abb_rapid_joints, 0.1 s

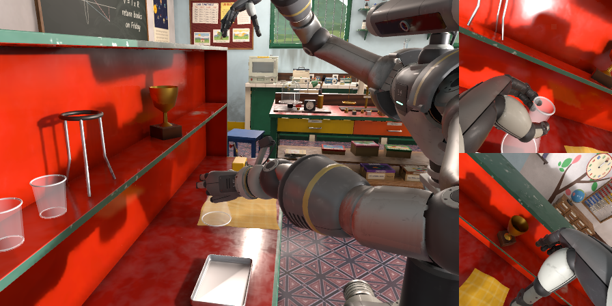R joints 127 41 -66 93 -99 105 -131, 583 -173 1343, 0 0 -100, 100 0 0, 81, tips 13 -10 103, 18 89 104, 3 90 105, -11 90 102, -24 88 86. L joints 63 67 -69 122 13 -26 135, 593 136 1009, 29 -86 -42, -95 -32 0, 25, tips 13 -21 104, 19 -59 105, 5 -58 104, -8 -35 47, -18 -35 43. Torso joints 230. Camera 438 846 1291, 17 -94 -28, -98 -17 0
T_ROB_R: MoveAbsJ [127.3,40.8,-66.2,93.2,-99.2,105.3,-130.9], vmax, fine, tool0;
T_ROB_R: g_MoveTo 80.6;
T_ROB_R: Set_thumb [12.5,-10.4,103.3];
T_ROB_R: Set_index [17.8,89.0,104.3];
T_ROB_R: Set_middle [3.3,89.6,105.3];
T_ROB_R: Set_ring [-10.6,89.9,102.2];
T_ROB_R: Set_little [-23.7,87.8,85.8];
T_ROB_L: MoveAbsJ [63.4,66.6,-69.1,122.3,13.5,-26.0,134.6], vmax, fine, tool0;
T_ROB_L: g_MoveTo 24.9;
T_ROB_L: Set_thumb [12.7,-20.9,103.8];
T_ROB_L: Set_index [19.4,-58.6,104.5];
T_ROB_L: Set_middle [5.0,-58.3,104.4];
T_ROB_L: Set_ring [-8.4,-35.2,47.3];
T_ROB_L: Set_little [-18.2,-34.9,42.8];
Set_torso [229.9];

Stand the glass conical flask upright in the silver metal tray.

T_ROB_R: MoveAbsJ [127.4,40.9,-66.2,93.3,-99.2,105.4,-130.8], vmax, fine, tool0;
T_ROB_L: MoveAbsJ [52.5,68.8,-64.7,119.5,4.6,-17.6,137.9], vmax, fine, tool0;
T_ROB_L: g_MoveTo 10.1;
T_ROB_L: Set_thumb [14.0,-38.5,98.5];
T_ROB_L: Set_index [18.7,-50.7,102.6];
T_ROB_L: Set_middle [4.7,-48.8,101.3];
T_ROB_L: Set_ring [-8.8,-34.6,48.1];
T_ROB_L: Set_little [-17.8,-34.9,42.6];
